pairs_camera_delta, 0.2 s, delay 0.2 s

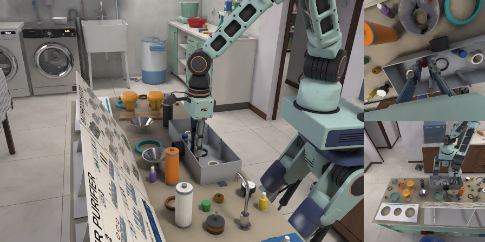R 45 88 982, -3 91 41, -31 -40 86, 19. Base. Camera 1361, 2 -91 -41

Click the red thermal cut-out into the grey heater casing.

position x=+0 y=+9 z=+4 grip=-10
